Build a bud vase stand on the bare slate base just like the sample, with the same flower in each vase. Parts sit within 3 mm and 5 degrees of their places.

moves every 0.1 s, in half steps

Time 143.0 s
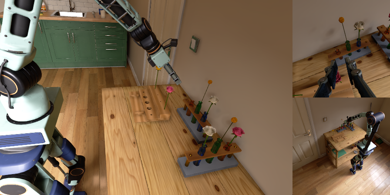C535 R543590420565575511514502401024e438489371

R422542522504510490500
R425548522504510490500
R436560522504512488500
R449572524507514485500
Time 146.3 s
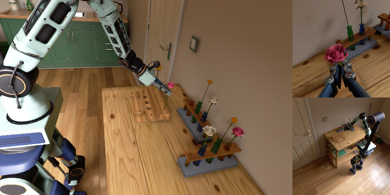C535 R539615431578562502500503400003e455501387

R520438499496492499500
R540438501494484497500
R564440504495480495500
R582440509497478495500
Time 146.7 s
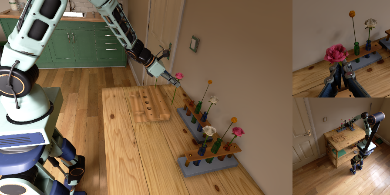C535 R550601431579561509512499401003e449496383

R588442508495480495500
R590444507495480495500
R584456508495478495500
R574470508495478493500
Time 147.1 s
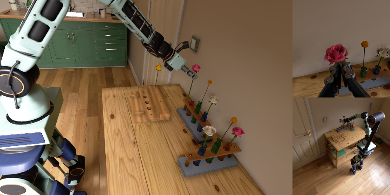C535 R567591433579559518526495404003e452498382

R546492505497482493500
R520508503498488498500
R506508501
hold
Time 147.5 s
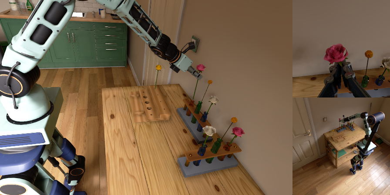C535 R573591434578558525535493407003e456501379

R500502500
hold
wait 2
R502510502
R504522503
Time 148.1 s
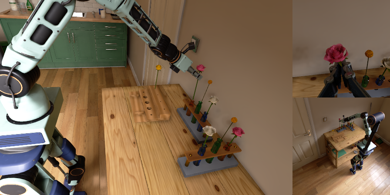C535 R573592434578558524535493407003e457501379

R504526501
R502526498
R500534498
R500544500
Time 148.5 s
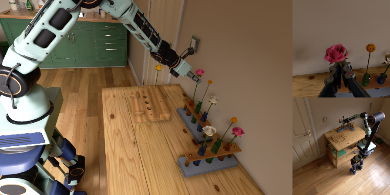C535 R574598434578558524535493406003e461505377

R500556500
R500566498
R503568496
R501566496
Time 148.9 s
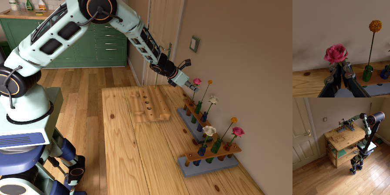C535 R574612433578558524535493406003e470513373

R500550498
R498534498
R500522498
R500518498
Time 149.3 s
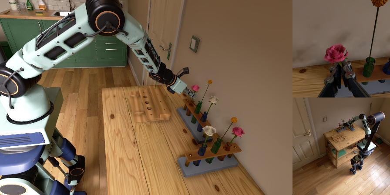C535 R574620433578558524535493406003e475519371

R500512500
hold
hold
R500504500500500502518
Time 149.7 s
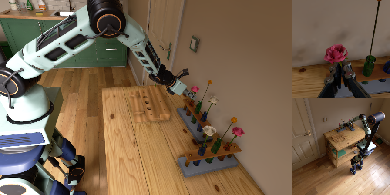C535 R574622433578557524535493406003e475520371

hold
hold
hold
hold
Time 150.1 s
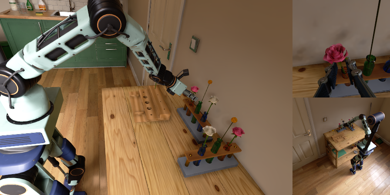C535 R574622433578558524535493407024e475520371

hold
R492494499
R481484495
R465474488500500500503
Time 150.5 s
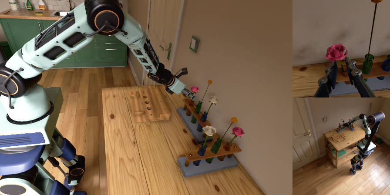C535 R571620432578558524535493407024e474518370

R454468484
R440462480500500500520
R425458476
R419460473500500500536
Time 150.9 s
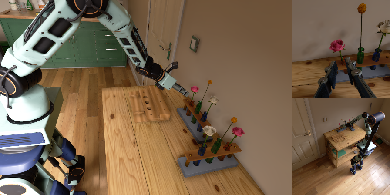C535 R559612428578558525535493407024e465507366

R425464474
R437470478
R456480485
R475490492
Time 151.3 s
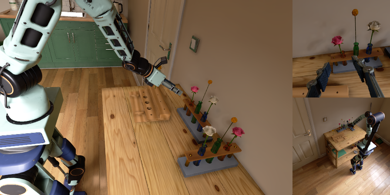C535 R544605423578558525535493407060e454498363

R492496497
hold
hold
hold
